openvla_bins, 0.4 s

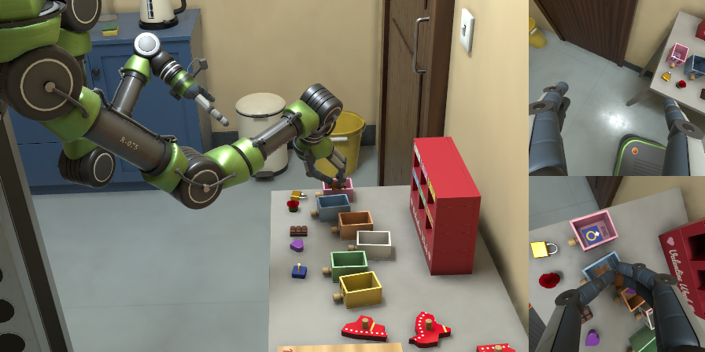R 167 7 1606, 47 66 58, 86 -18 -49, 7, tips 0 -11 145, 12 10 145, -12 15 147. L -130 -174 1764, 64 52 56, 35 45 -82, 126, tips 0 75 145, 12 -74 147, -12 -74 147. Base. Camera 920, -6 -87 -50

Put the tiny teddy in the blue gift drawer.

129 134 133 128 128 128 0 128 128 128 128 128 128 128 128 128 128 128 128 128 128 128 255 128 128 128 128 128 128 128 128 128 128 128 128
